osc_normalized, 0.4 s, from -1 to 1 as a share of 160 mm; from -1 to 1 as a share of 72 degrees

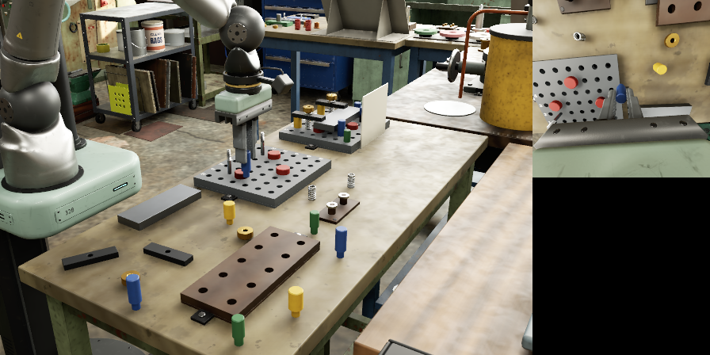R 477 128 98, 0 0 -100, 0 -100 0, 17. Base. Camera 1055 -666 483, -51 76 -40, 83 55 -2

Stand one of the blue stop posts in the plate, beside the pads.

[0.045, 0.311, -0.154, 0.000, 0.000, 0.000, 1.00, 0.000, 0.000, 0.000]
